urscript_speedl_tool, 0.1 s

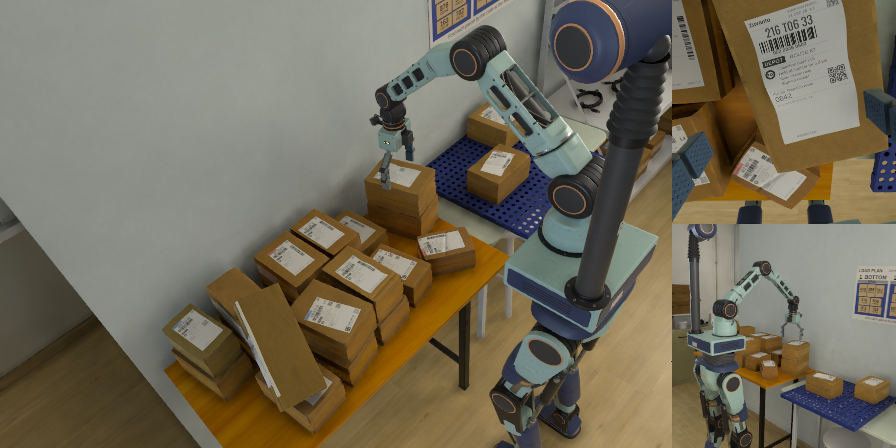R 27 1041 1285, -1 100 0, 55 0 84, 138. Base. Camera 2027, -11 68 72, 99 16 0

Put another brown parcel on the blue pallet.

speedl(in_tool([-0.085, -0.212, -0.023, -0.01, 0.03, 0.12]), a=5)
rq_move(0)
set_base([0.000, 0.000, 0.00])
